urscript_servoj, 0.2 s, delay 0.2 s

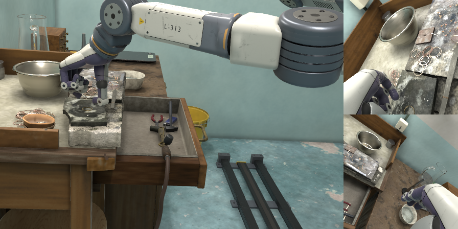R joints 84 58 -50 111 -110 99 -136, 538 -285 358, 0 0 -100, 100 0 0, 96, tips 15 -12 123, 21 106 124, 4 106 125, -13 107 122, -28 104 102. L joints 82 18 -79 46 77 -54 -3, 777 122 144, 2 5 -100, -86 50 0, 22, tips 16 -21 107, 17 -73 108, 6 -44 72, -10 -42 62, -22 -39 56. Torso joints 597. Base. Camera 554 906 442, 5 -93 -36, -99 -9 8
servoj([1.4659, 1.0119, -0.8784, 1.9343, -1.9113, 1.7201, -2.3794]) # right
rq_move(0) # right
set_thumb([0.015, -0.012, 0.123]) # right
set_index([0.021, 0.106, 0.124]) # right
set_middle([0.004, 0.106, 0.125]) # right
set_ring([-0.013, 0.107, 0.122]) # right
set_little([-0.028, 0.104, 0.102]) # right
servoj([1.4258, 0.3109, -1.3714, 0.8095, 1.3473, -0.9399, -0.0573]) # left
rq_move(196) # left
set_thumb([0.016, -0.021, 0.107]) # left
set_index([0.017, -0.073, 0.108]) # left
set_middle([0.006, -0.044, 0.072]) # left
set_ring([-0.010, -0.042, 0.062]) # left
set_little([-0.022, -0.039, 0.056]) # left
set_torso([0.597])
set_base([0.000, 0.000, 0.0000])

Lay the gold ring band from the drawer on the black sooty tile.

servoj([1.4674, 1.0110, -0.8782, 1.9335, -1.9108, 1.7215, -2.3797]) # right
servoj([1.5076, 0.5132, -1.3632, 1.1540, 1.3346, -1.0727, 0.1017]) # left
rq_move(171) # left
set_thumb([0.016, -0.015, 0.108]) # left
set_index([0.016, -0.080, 0.109]) # left
set_middle([0.006, -0.044, 0.073]) # left
set_ring([-0.010, -0.041, 0.065]) # left
set_little([-0.021, -0.039, 0.059]) # left
set_base([0.000, 0.000, 0.0002])
